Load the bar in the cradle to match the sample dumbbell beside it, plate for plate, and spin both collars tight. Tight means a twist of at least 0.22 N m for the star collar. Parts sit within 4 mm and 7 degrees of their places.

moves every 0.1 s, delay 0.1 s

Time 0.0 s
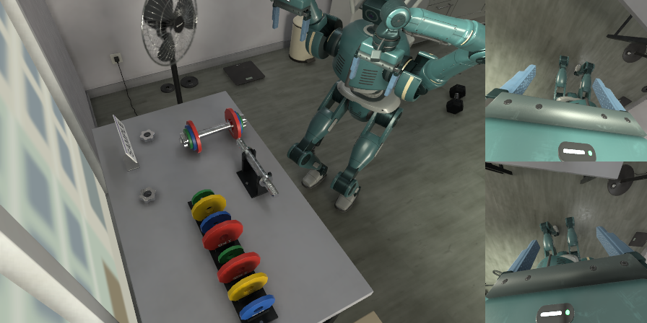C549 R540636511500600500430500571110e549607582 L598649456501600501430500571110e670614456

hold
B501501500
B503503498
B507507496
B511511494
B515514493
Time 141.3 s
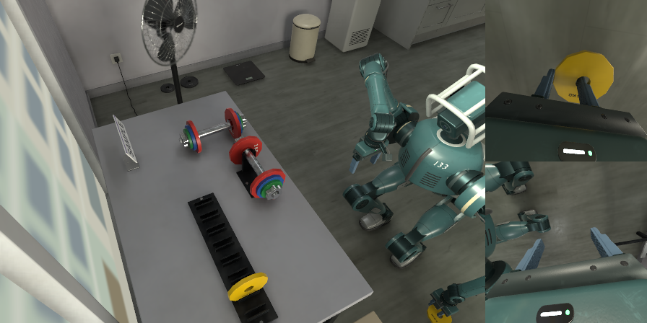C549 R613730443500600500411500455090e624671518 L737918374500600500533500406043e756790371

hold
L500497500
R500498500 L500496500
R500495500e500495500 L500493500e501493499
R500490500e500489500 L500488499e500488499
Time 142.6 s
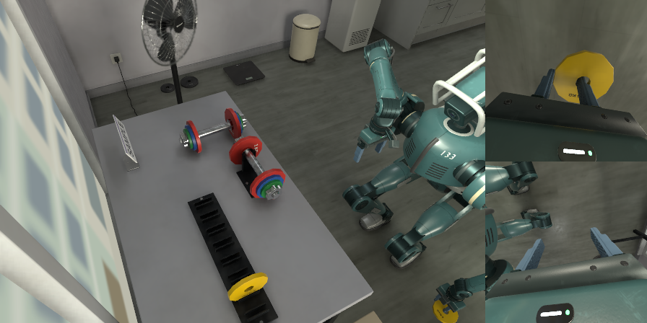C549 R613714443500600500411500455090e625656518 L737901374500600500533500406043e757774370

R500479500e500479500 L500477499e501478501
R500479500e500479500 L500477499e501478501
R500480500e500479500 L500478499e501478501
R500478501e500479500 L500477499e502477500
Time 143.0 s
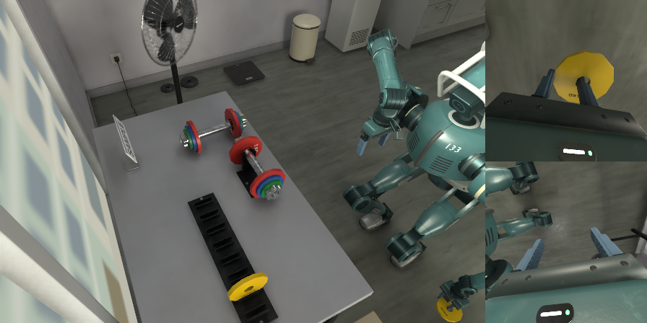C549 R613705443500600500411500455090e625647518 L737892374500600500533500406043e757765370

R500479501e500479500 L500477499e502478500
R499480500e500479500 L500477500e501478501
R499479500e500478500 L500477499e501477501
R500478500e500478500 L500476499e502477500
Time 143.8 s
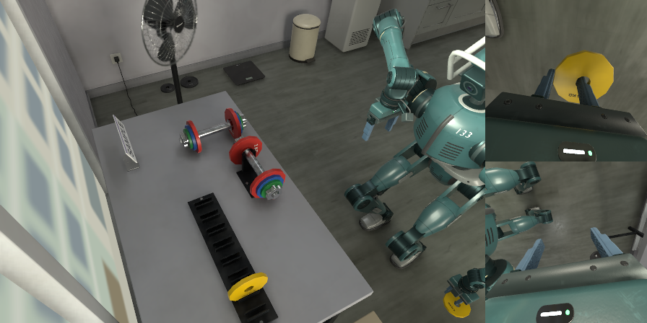C549 R613687443500600500411500455090e625629518 L737874374500600500533500406043e757747370

R500479501e500479500 L500477499e502477500
R500480501e500479500 L500477500e502478500
R500479501e500479500 L500477500e502477500
R500479500e500479500 L500477499e502478500
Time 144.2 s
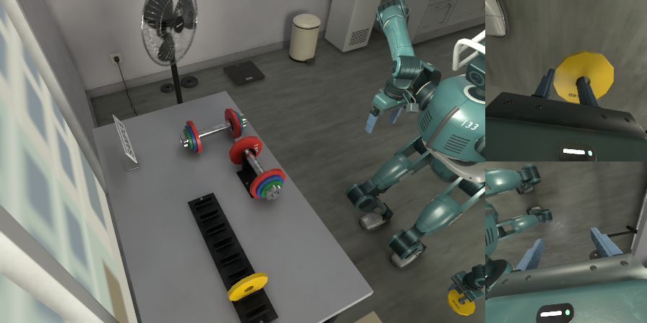C549 R613678443500600500411500455090e625620518 L737865374500600500533500406043e757738370

R500479500e500479500 L501477499e502478500
R500479500e500479500 L500477499e502478500
R500479500e500479500 L500478500e502478501
R500482500e499480500 L500480499e500480502
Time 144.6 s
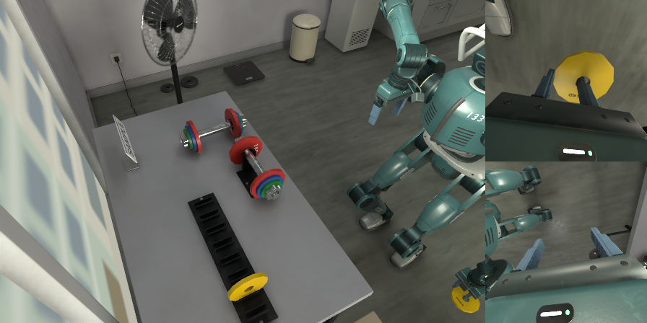C549 R613669443500600500411500455090e625611518 L737857374500600500533500406043e757729370

R500486500e498480500 L500484499e497483503
R499491501e499486500 L500489499e496490503
R499496501 L500494501e499497501
Le502500501
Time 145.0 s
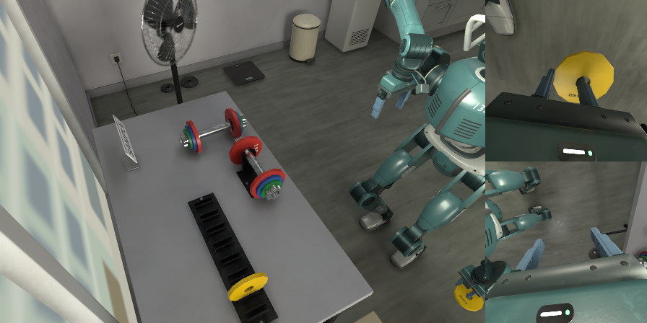C549 R613663443500600500411500455090e624603518 L737850374500600500533500406043e755723371

hold
hold
hold
L492490493
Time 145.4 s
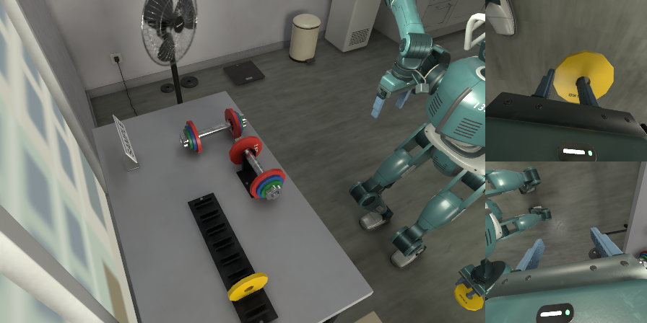C549 R613663443500600500411500455090e624603518 L737850374500600500533500406043e755723371

L482483485
L471474477
L467469475
L464464473
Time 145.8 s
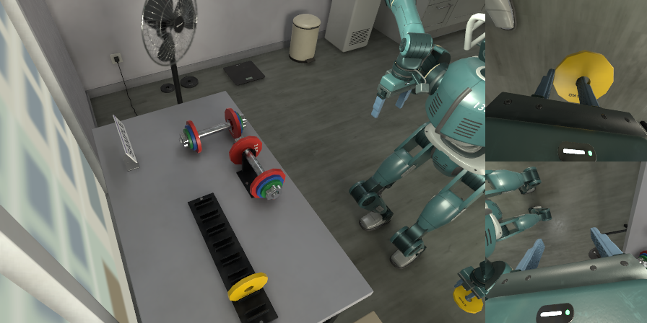C549 R613663443500600500411500455090e624603518 L731845369500600500533500406043e754719365

L464462475
L465461476
L465460478500499500500
L466459480504496498500
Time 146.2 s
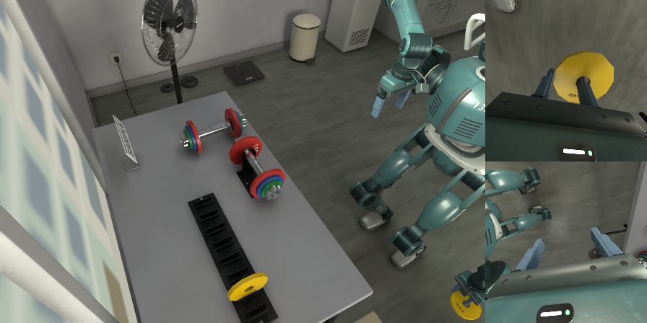C549 R613663443500600500411500455090e624603518 L716830359500600499533499406043e752709355

L468457483509493495500
L469456485511492494500
L469455488511491494500
L469454490511491494500
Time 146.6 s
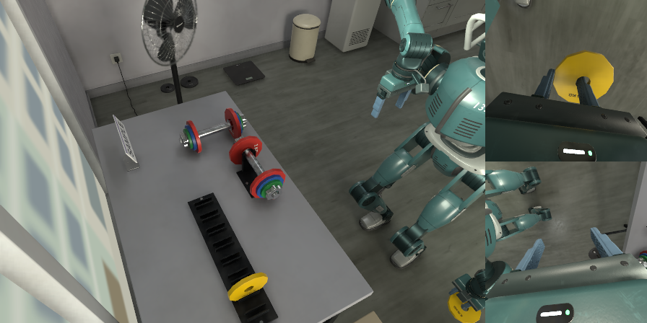C549 R613663443500600500411500455090e624603518 L702813352506599511541507409043e747701348

L469452492512491494500
L470451493512491494500
L471451495511491494500
L471451497511491493500
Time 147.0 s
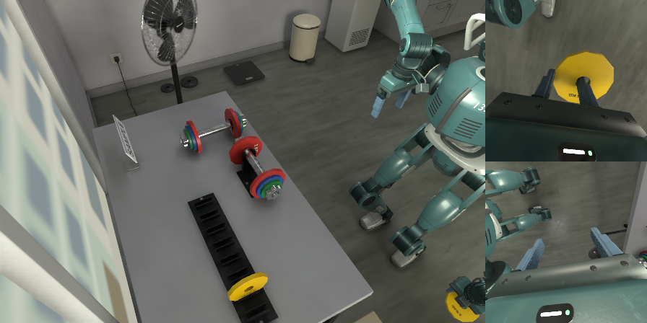C549 R613663443500600500411500455090e624603518 L690794348512595529554518418043e742697344

L471450500512491493500
L472449502513491493500
L473449504513491493500
L473448506512491493500
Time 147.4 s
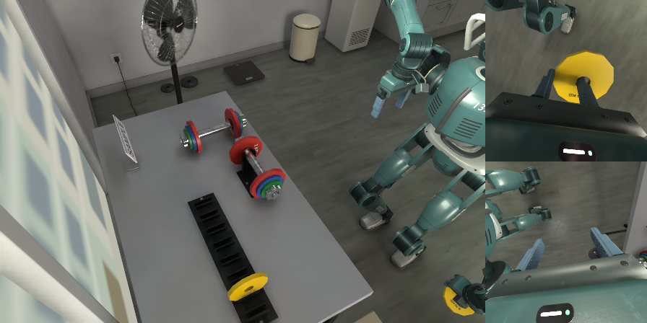C549 R613663443500600500411500455090e624603518 L678774348516587546566525429043e735698342

L473448509512490493500
L473448511513490493500
R500500500500499500460 L473449513513491493500
R501499499500496500460 L473449516513491493500e479494495
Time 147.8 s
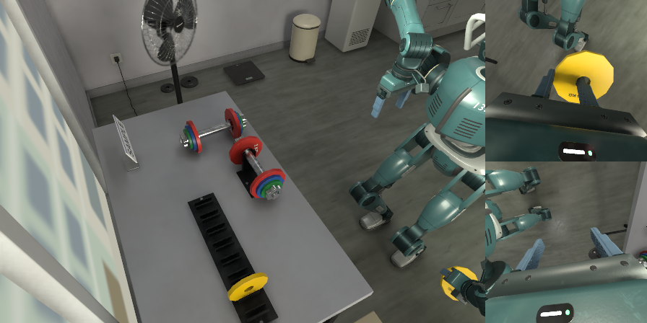C549 R613663443500600500411500455090e624603518 L666753352517575564578529445043e727698341

R503499497500491500460 L474450518513491493500e481490494
R504498495500486500460 L474450520513490493500e483488494
R505498493500482500468 L474451522513490493500e484492496
R505498493500481500500 L474452525513490493500e485496498
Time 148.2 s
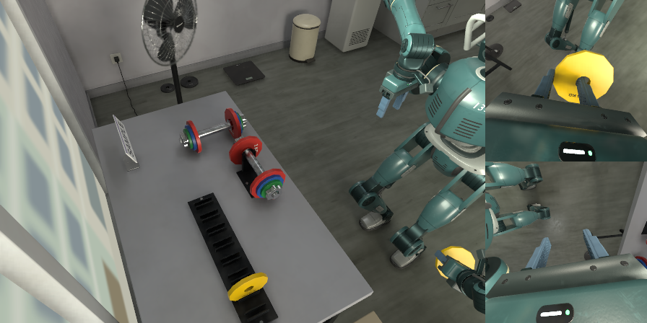C549 R614663442500600500417500444059e623604517 L655733359514561578587530461043e719696339

R506498493500480500500 L474453528514491492500e486499500
R505498493500480500500 L474454531514490492500
R505498493500480500500 L474456533513490493500
R506498492500480500500 L474458535513490493500
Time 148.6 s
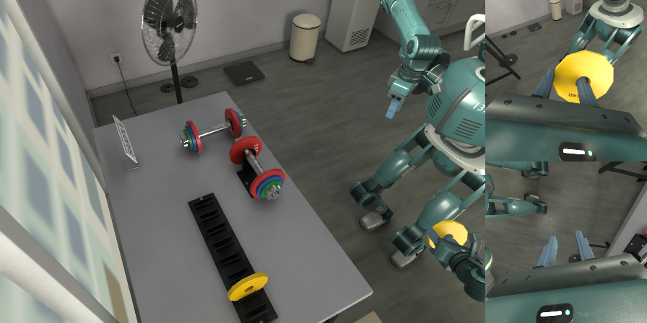C549 R616662438500600500436500423036e621605514 L645714371508544590595525480043e713694339

R506498492500480500500 L475460537514490493500
R505499492500481500500 L475462539514490493500
R505498493500481500500 L475465541514491493500
R505498493500480500500 L475467543513491493500
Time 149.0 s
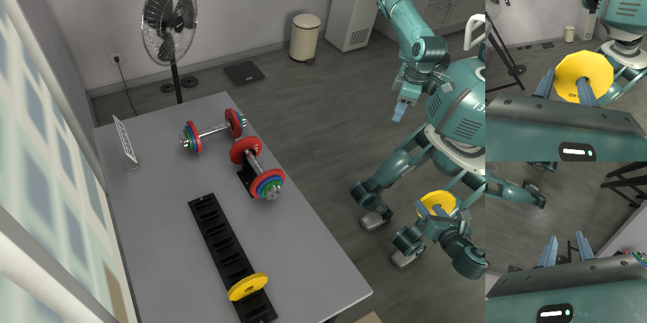C549 R618661435500600500460500408036e619607511 L635698386498526596598518497043e710695339

R505498492500480500500 L475470545513490493500
R506498492500480500500 L475473546513490493500
R506498493500480500500 L476476547513491494500
R505498493500481500500 L477480548510493495500
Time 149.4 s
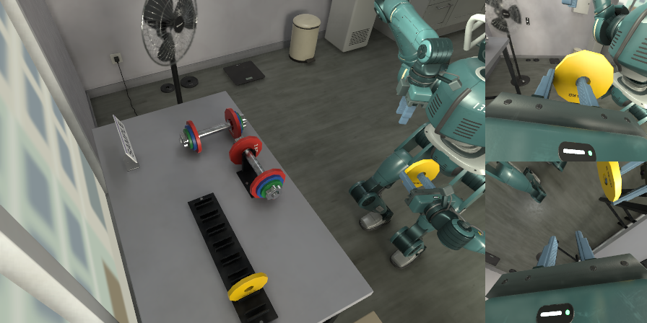C549 R620660432500600500488500401036e617609508 L625686405487510599599507513043e704698341

R505498493500482500500 L479483547506496497500
R505499494500485500500 L483487539503498499500
R504499496500488500500 L487491530
L493495516
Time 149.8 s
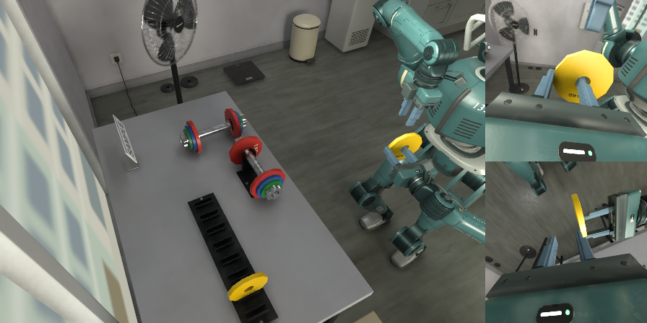C549 R622660429500600500514500401036e616611504 L617679423481502598598500519043e695701345

R500499499500498500500 L497498506
hold
hold
R502507497499499500500 L500499500502500499500
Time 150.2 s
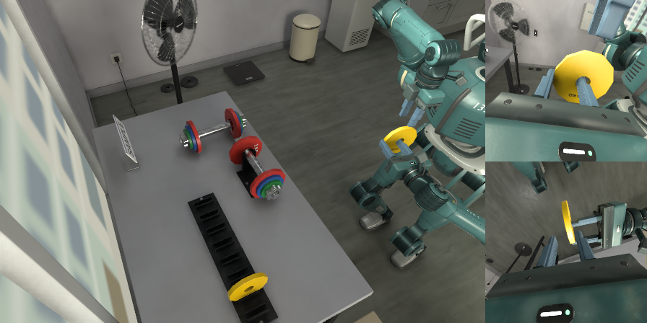C549 R623660428500600500520500402036e615611503 L615678428480501598598501520043e692700346

R503515494498499501500
R502523494498499501500e497503498
R501526497e495504499
R500524499e495504499
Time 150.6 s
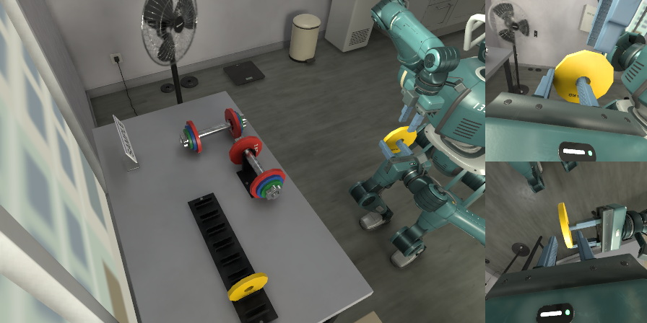C549 R623667426499600498522498402036e614613503 L615678428480500598598500520043e692701346

R500518500
R500509500
hold
hold
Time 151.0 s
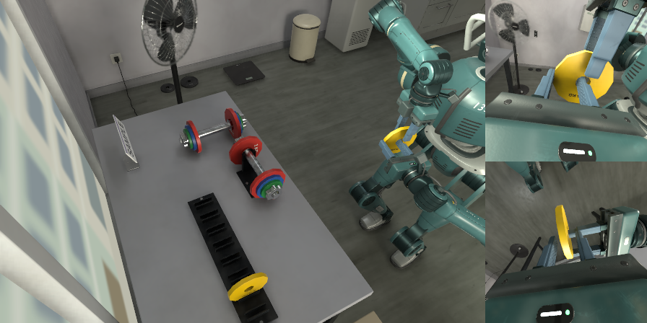C549 R623673426499600498521498402036e613613502 L615678428480500598598500520043e692701346

R500500500500500500464
hold
hold
hold
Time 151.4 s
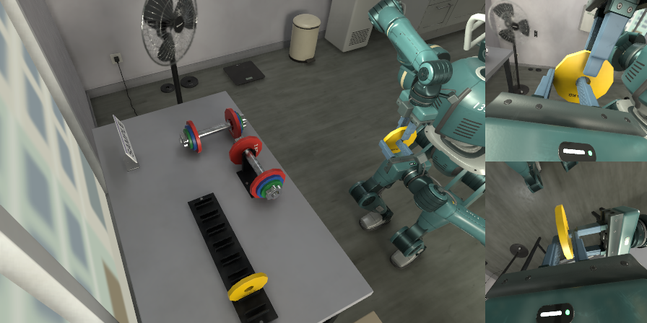C549 R623673426499600498521498402018e613614502 L615678428480500598598500520043e692701346

hold
R501499500
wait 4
L500500500501500500510
L500500500501500500509
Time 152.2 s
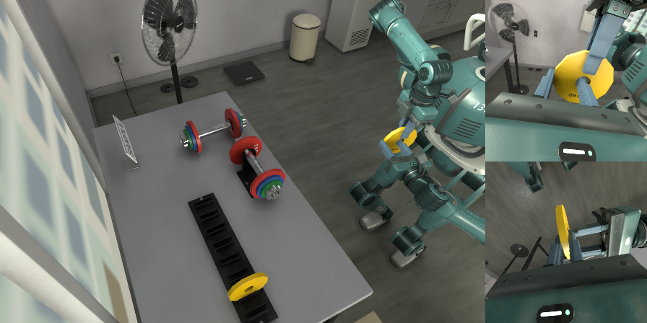C549 R623673426499600499521499402012e613613502 L615678428480501598598500520043e692701346

hold
hold
hold
hold
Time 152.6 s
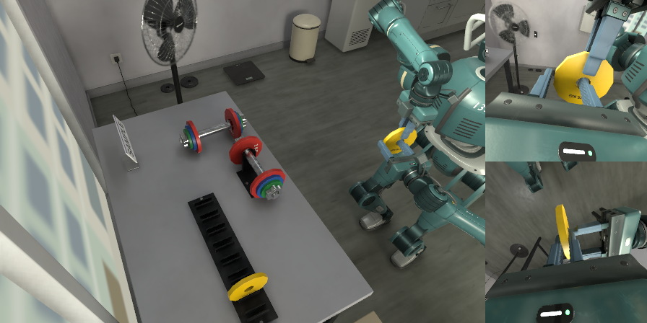C549 R623673426499600498521498402012e613614502 L615678428480500598598500520052e692701346

L501500496
L502500489
L504500482
L505500477
L508499471499500500500
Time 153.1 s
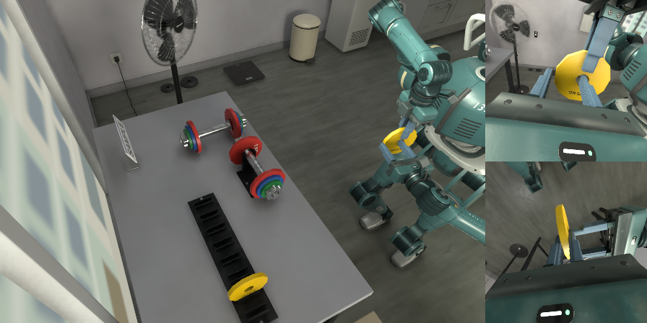C549 R623673426499600498521498402012e613614502 L616678424480500598598500520052e694701345

L512498462497500499500
R494496500500499500500 L515495458493500498500
R483493501500498500500 L517493460488500497500
R471489502500496500500 L518492465483500496500
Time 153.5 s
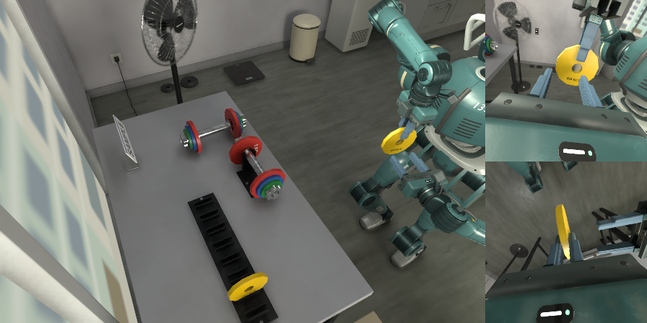C549 R623673426499600498522498402012e612614502 L620677409480505598598500520052e701696341

R462486503500494500500 L520490468481500496500
R457483503501494500500 L521486470481500496500
R455483503501494500500 L523483472481500496500
R456484503500494500500 L526480475481500496500
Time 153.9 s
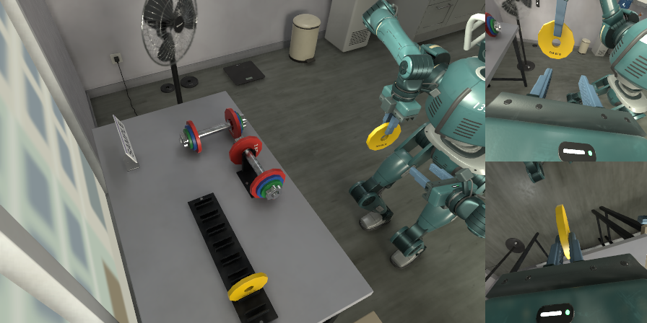C549 R608668427500600499529499404012e609617504 L627673395481530593598500520052e708684336

R456485503500494500500 L528477478481500496500
R456485503501493500500 L530474481482500496500
R456485502501493500500 L531471482482500495500
R461487502500494500500 L529472485484501496500
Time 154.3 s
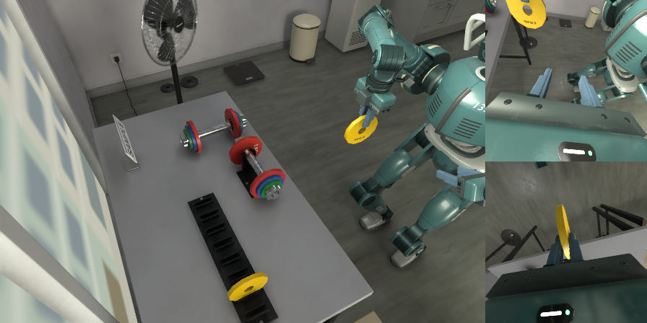C549 R589663429500600500538500407012e606621502 L638664385483555582598501521052e711673334

R468488502500496500500 L523476490487501497500
R478491502500497500500 L515484495492500498500
hold
L502499500
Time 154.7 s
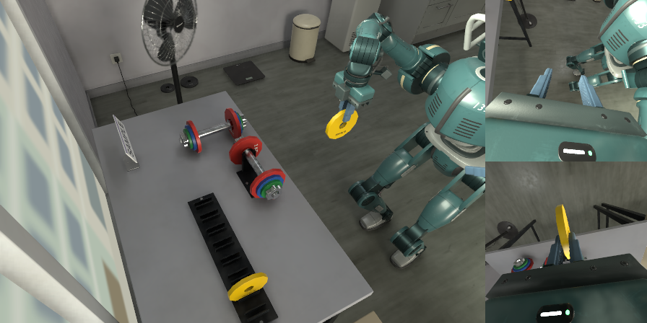C549 R575659430501600500544500410012e605624496 L648654380485570569598500520052e711666334

hold
hold
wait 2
B505500500
B514500500
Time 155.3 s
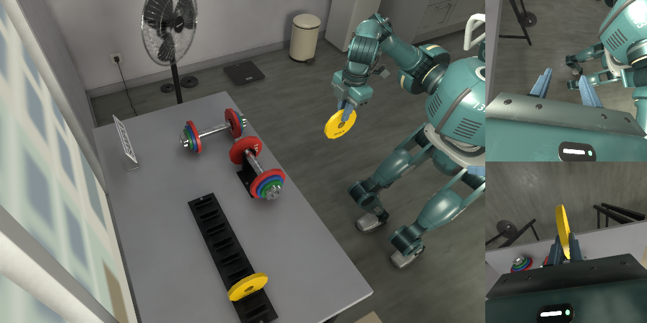C549 R574659430500600500544500410012e605624496 L648654380486571569598500520052e711665334

B526500500
R498499499 B536499499
B545499499
B553499499
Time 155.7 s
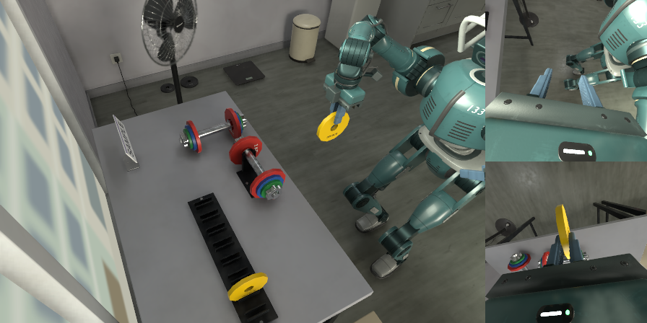C549 R566659426500600500544500410012e597624492 L640654376486571569598500520052e703665330

B560500500
B565499500
B568499499
B570499499
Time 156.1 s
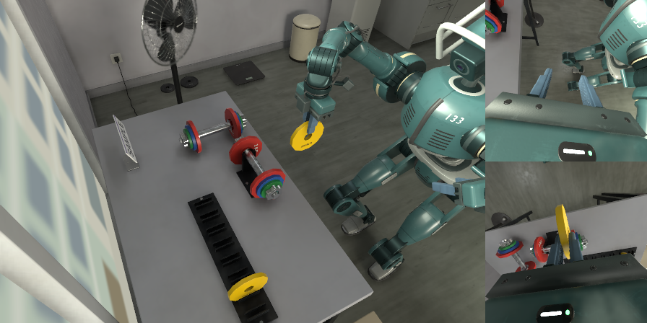C549 R544659415500600500544500410012e575624481 L618654365486571569598500520052e681665320

B570499499
B569499499
B566499499
B562500499
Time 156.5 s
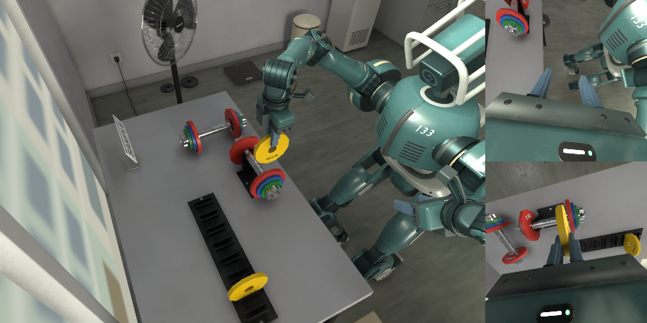C549 R518659403500600500544500410012e549624469 L591654353486571569598500520052e654665307

B556500500
B548499500
B539499500
B530499499
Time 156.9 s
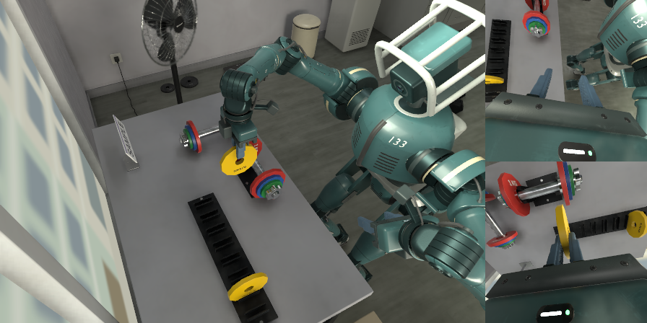C549 R496659393501600500544500410012e528624459 L570654342486571569598500520052e632665297

B520500499
B510500500
hold
hold
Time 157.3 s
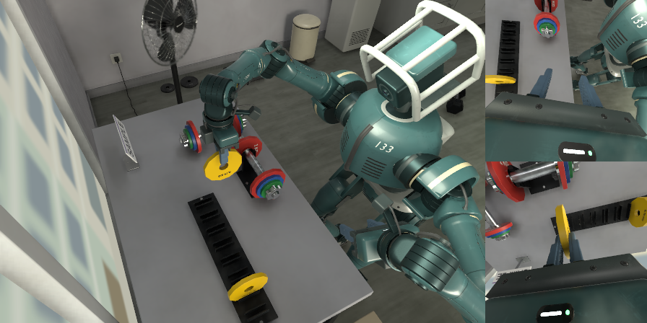C549 R487659389501600500544500410012e519624455 L561654338486571569598500520052e624665293

hold
hold
hold
hold
R496506497
